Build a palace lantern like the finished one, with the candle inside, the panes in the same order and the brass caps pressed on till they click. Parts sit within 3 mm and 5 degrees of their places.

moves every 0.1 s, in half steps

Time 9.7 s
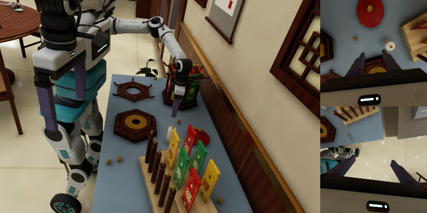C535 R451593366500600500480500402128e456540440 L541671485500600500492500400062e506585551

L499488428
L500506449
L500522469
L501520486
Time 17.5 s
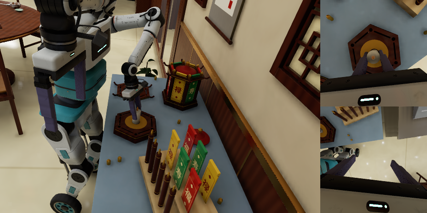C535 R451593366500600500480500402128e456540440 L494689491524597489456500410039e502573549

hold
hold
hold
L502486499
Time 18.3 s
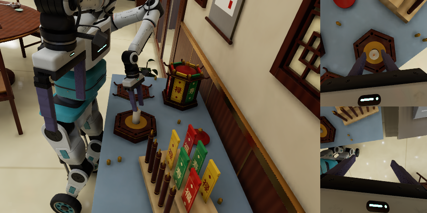C535 R451593366500600500480500402128e456540440 L494671491524596488456500410055e499564555

L508424521501498502500
L516450542502496503500
L526478566503494505500e497486576
L534496587504494507500e498498590
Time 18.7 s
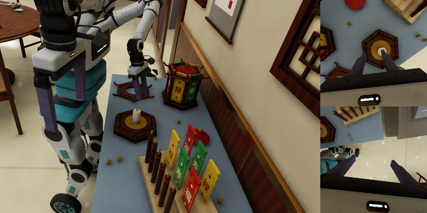C535 R451593366500600500480500402128e456540440 L499662502522597490459500409055e497558570

L536504600505492509500e498510602
L538506606504488511500e491516606
L538508606504488511500
L537506604507488512500
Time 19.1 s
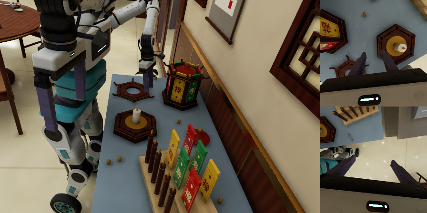C535 R451593366500600500480500402128e456540440 L506663525514599494466499406055e495561593

L537506604507486512500e480544598
L537506604504486511500e475560601
L538506606504488511500e469566596
L538504606506490510500e465564582
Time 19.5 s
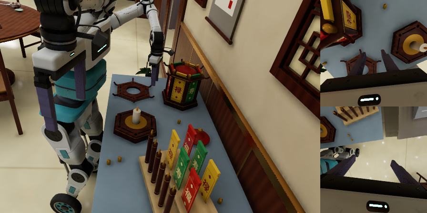C535 R451593366500600500480500402128e456540440 L514664548505600498475499403055e489574616

L537504601505490509500e461552568
L533504590504492507500e464534549
L525504569503494505500e471518534
L517502544
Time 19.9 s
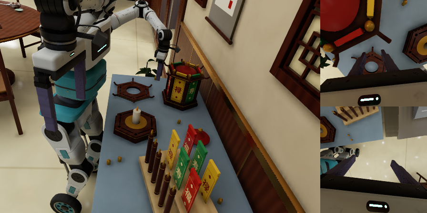C535 R451593366500600500480500402128e456540440 L520665566500600499480499402055e481582628

L509500518
hold
hold
hold
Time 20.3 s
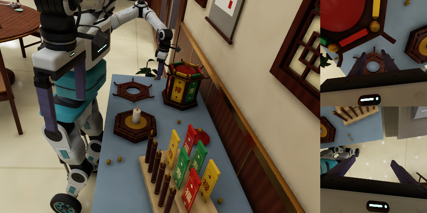C535 R451593366500600500480500402128e456540440 L521665567500600500480500402055e480583628

hold
L494494466499504498488
L487488431500510496500
L484486407499516494500
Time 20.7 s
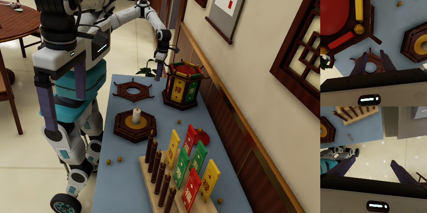C535 R451593366500600500480500402128e456540440 L519664557503600500475501403042e483581625

L484484395497520490500e545466436
L484484391497522490500e546464428
L485482390494526490500e541472424
L487482389494528490500e536478425
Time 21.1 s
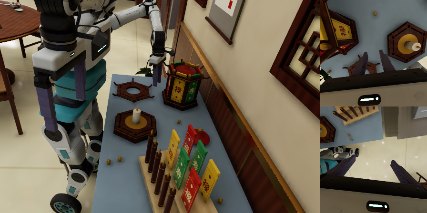C535 R451593366500600500480500402128e456540440 L516660533510599496458501409043e494574609

L489482392494528490500e532482425
L491484391491530489500e528484425
L491484391491530489500e523488430
L491482391489530490500e518492429
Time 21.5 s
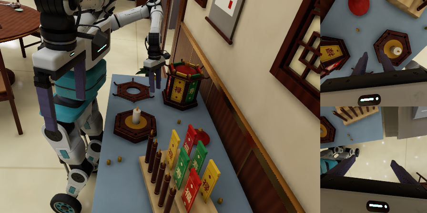C535 R451593366500600500480500402128e456540440 L514656509516598488439501421043e500570592

L492482393489532490500e514496431
L494484392489532490500e514500433
L494484392488532491500e511506433
L495482391488532491500e507506438
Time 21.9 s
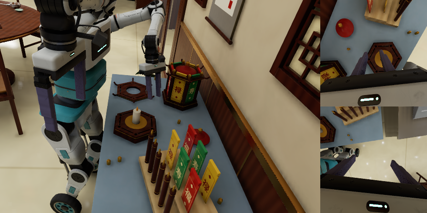C535 R451593366500600500480500402128e456540440 L512653486519595477422500438043e503570576

L495482391488532491500
L495482391488530491500
L497482390487530494500
L497482390487528494500
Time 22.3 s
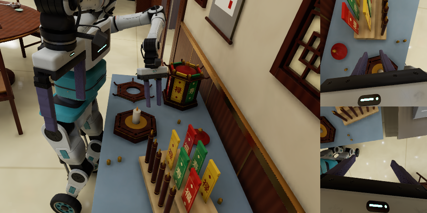C535 R451593366500600500480500402128e456540440 L512649461517592465409500458043e504573561

L498482387487526494500
L499480386488526496500e489522427
L500482388489524497500
L501484397489518497500
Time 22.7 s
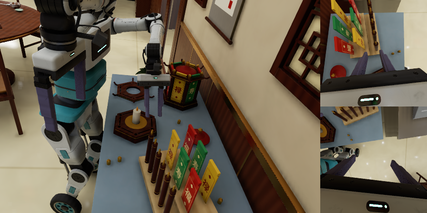C535 R451593366500600500480500402128e456540440 L512645437511589455403500475043e502579544

L502490410492514498500
L503506435495510499500
L502522461496506498500
L502518485
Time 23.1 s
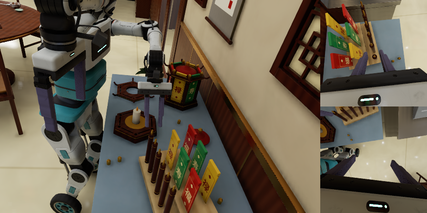C535 R451593366500600500480500402128e456540440 L512646425509587452402500482043e498585532

hold
hold
hold
hold
L500530500498500501500
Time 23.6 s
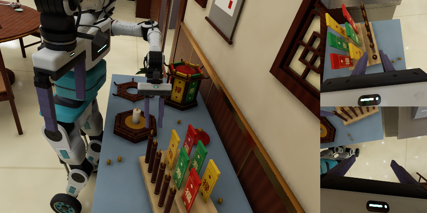C535 R451593366500600500480500402128e456540440 L512647424510587451402501482043e498585532

L500562500
L500578500
L500576500
L500560500
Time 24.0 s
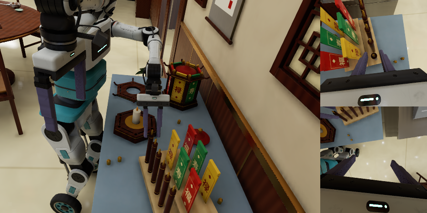C535 R452593366500600500480500402128e456540440 L512662424509586450402500482043e500593532

L500540500
L500520500500498500500
hold
hold
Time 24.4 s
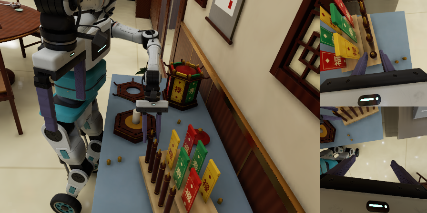C535 R451593366500600500480500402128e456540440 L512667424509586450402500481043e500596531

hold
L500500500500500500460
L500500500500500500460
L500500500500500500460
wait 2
L500500500500500500478
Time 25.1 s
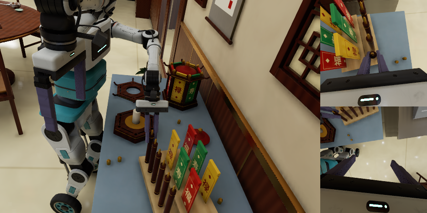C535 R451593366500600500480500402128e456540440 L512667424509586450402500481021e500596531

hold
hold
L500484500
L500458500
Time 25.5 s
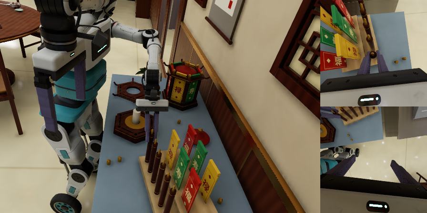C535 R452593366500600500480500402128e456540440 L512665424509586450402500481020e500595531

L502440508500498500500
L501438521500494500500
L501452541500484500500e511450538
L504474565500474500500e514444555
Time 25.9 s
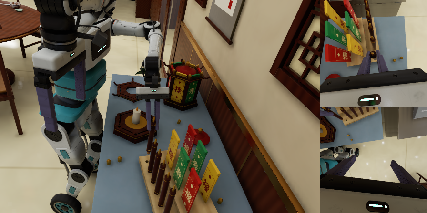C535 R451593366500600500480500402128e456540440 L512653431514586451404500472020e501586536

L507492582500464500500e512444558
L507498589501456502500
L507498589501452502500
L506500587501450502500
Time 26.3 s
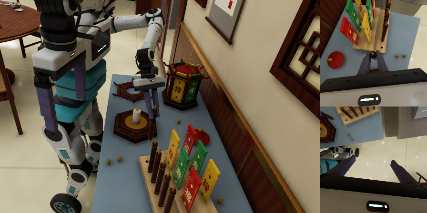C535 R451593366500600500480500402128e456540440 L514653450529586458418500443020e502574549

L505500586501446502500
L505498586501444502500
L502498585503444501500
L498500583502444499500
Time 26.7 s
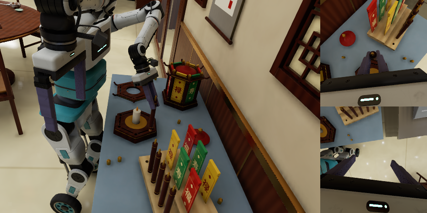C535 R451593366500600500480500402128e456540440 L514652469543586474448500414020e500567554

L495500582500444500500e484470505
L492498584501444502500
L488498584501444502500
L482500583501444502500
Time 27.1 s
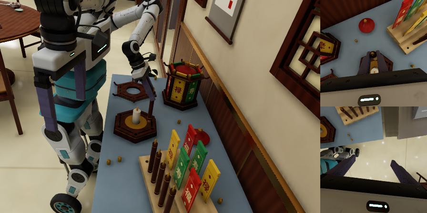C535 R451593366500600500480500402128e456540440 L512652487550586493488500401020e498561556

L478500583500446500500
L470498583500448500500
L461498584501448502500
L452498580501450502500e488480503
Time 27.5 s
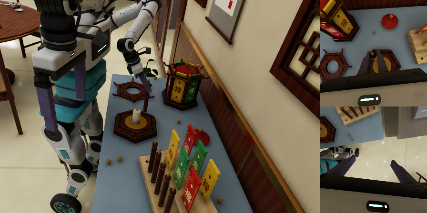C535 R451593366500600500480500402128e456540440 L504652505548587513527499404020e496558558

L447504571502458499500
L448514557502468499500
L458526539501478502500
L476532522501488502500
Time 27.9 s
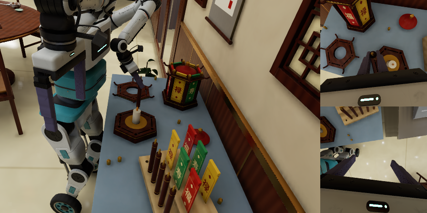C535 R451593366500600500480500402128e456540440 L494656517545586524547500412020e494556556

L486526508
L494512501
hold
hold
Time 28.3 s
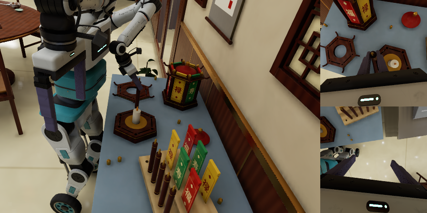C535 R451593366500600500480500402128e456540440 L493658517544586524548500412020e495558554

hold
L500502500
L500504500
L500506500
L500508500
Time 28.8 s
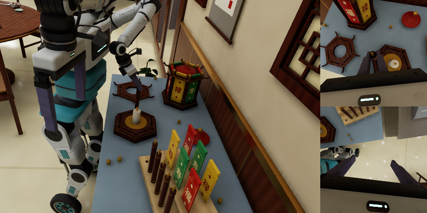C535 R451593366500600500480500402128e456540440 L493659517544586524547500412020e495558554

L500510500
L500510500
L500508500
L500508500
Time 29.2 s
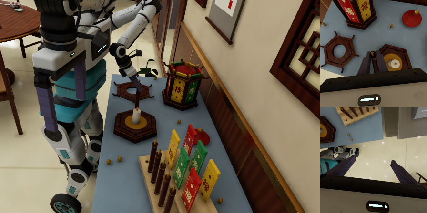C535 R451593366500600500480500402128e456540440 L493661517544586524547500412020e496559553

L500510500
L500510500
L500510500
L500510500
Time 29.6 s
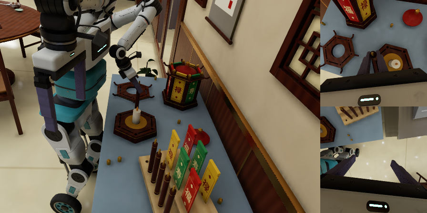C535 R451593366500600500480500402128e456540440 L493664517544586524548500412020e496561551

L500506500
L500502500
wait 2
L500502500500498500515
hold
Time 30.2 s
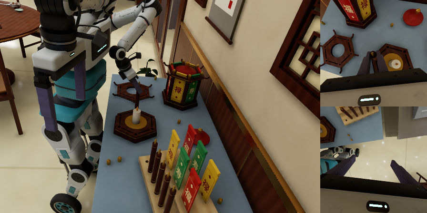C535 R451593366500600500480500402128e456540440 L493664517544586524548500412020e496561551

hold
hold
hold
hold
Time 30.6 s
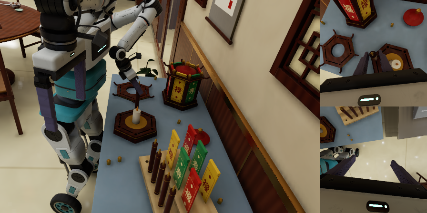C535 R451593366500600500480500402128e456540440 L493665517544586524548500412035e497561551

L500480500
L500444500500502500500
L500412500
L498398501e473448551
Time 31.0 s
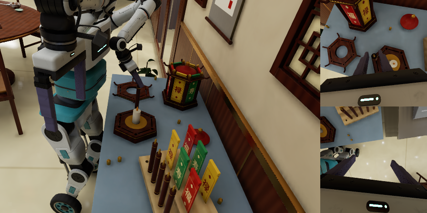C535 R451593366500600500480500402128e456540440 L493651517544586524547500412035e494556557

L500406512499500503500e474456562
L502432531497500507500
L503464556494498513500
L503492580488498523500
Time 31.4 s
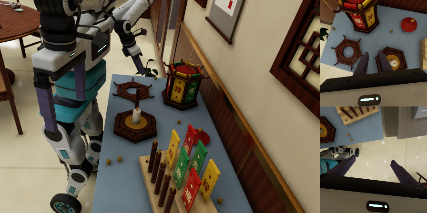C535 R451593366500600500480500402128e456540440 L493638526538590520548500412035e491550575

L503508591484500531500
L502514597482500536500e478574681
L502512597484500535500
L501510595485500533500
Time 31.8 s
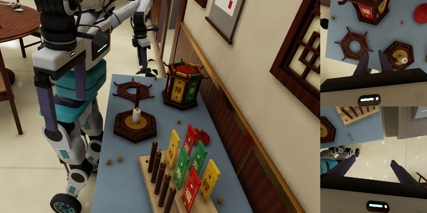C535 R451593366500600500480500402128e456540440 L494641547513599506547499412035e486566613

L500510586487498529500
L502508569492498521500
L503504545497500511500
L502502520
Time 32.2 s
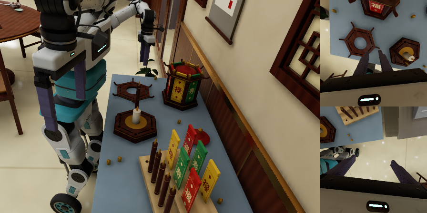C535 R451593366500600500480500402128e456540440 L494642559500600499547499412035e474580632

hold
hold
hold
B499500505
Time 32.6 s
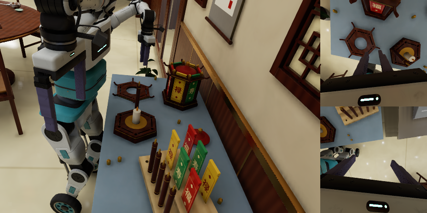C535 R452593366500600500480500402128e456540440 L494642560500600500547500412035e474580632

B495500519
R501500502 B491500536
B488500545
L499500503 B489499542
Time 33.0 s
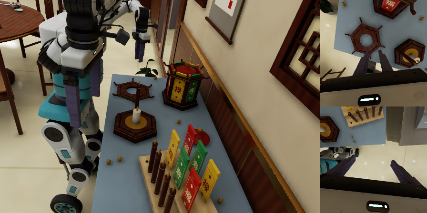C535 R463593373500600500491500400128e459540445 L484642569500600500557500418035e460580638

B493499528
hold
R501502497
L502500499
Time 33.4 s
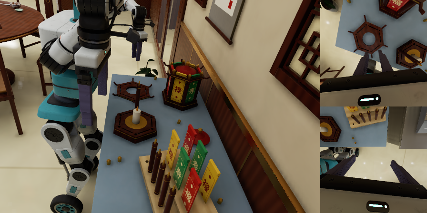C535 R467593374500600500495500400128e461540448 L481642572500600500559500420035e451581641

hold
hold
hold
R516518511500486500460
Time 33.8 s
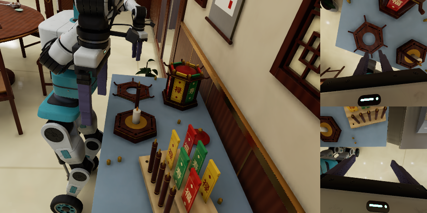C535 R467593375500600500496500400128e461540448 L481642572500600500559500419035e452580640

R533534524500468500460
R543544533500454500460
R545548536500446500500
R542548535500442500460e501502532
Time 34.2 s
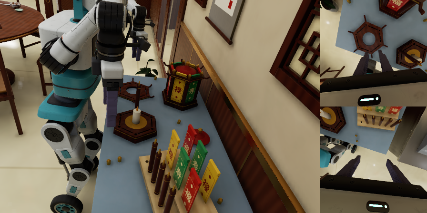C535 R476603382500600500532500405088e463542455 L481642572500600500559500420035e452580640

R540544532500438500460e495498526
R539540530500436500460e496498521
R538540529500436500466e497498518
R535540528500436500500
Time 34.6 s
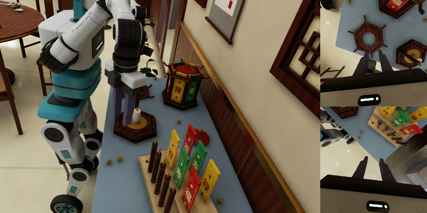C535 R484612388499600500572500431042e462541460 L481642572500600500559500419035e452580640

R535538528502434499500
R535538528502434499500
R537538527499434498500e495496508
R535538528499434498500e493496504
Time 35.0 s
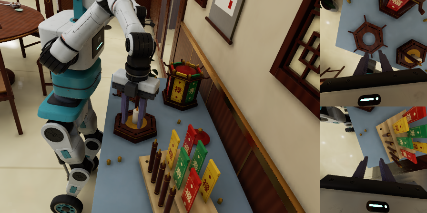C535 R492621395500600500597500475042e462541462 L481642572500600500559500419035e452580640

R535538528500434500500e497498502
R535538528500434500500
R537538527502434499500
R536540530502436499500
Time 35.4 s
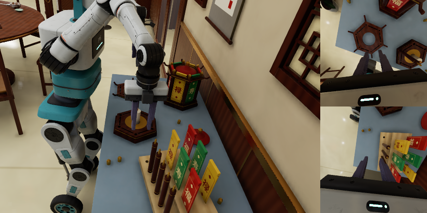C535 R500629401500600500597500525042e462541462 L481642572500600500559500419035e452580640

R539542530500436500500
R540544532499438498500e505504492
R543546533501440497500
R543546533502444499500
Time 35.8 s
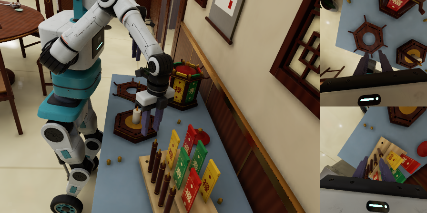C535 R508638407500600500578500562042e463543461 L481642572500600500559500420035e452580640

R543548533500450500500e523522503
R534544526500464500500e526526512
R523536519499478498500e520522509
R512520509499490498500e509510504
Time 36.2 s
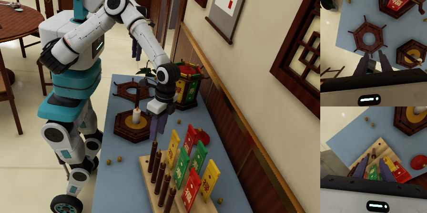C535 R515648413500600500557501582042e469548462 L481642572500600500559500420035e452580640

Re502502499
hold
hold
hold
R497530499502500499500
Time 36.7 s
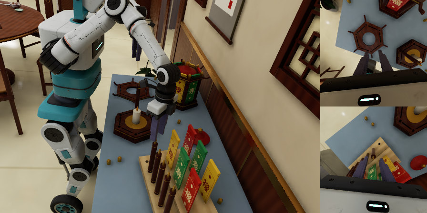C535 R516648413500600500557500582042e469548462 L481642572500600500559500419035e452580640

R496562498
R498578497
R500576500e533542501
R498560501e529538506
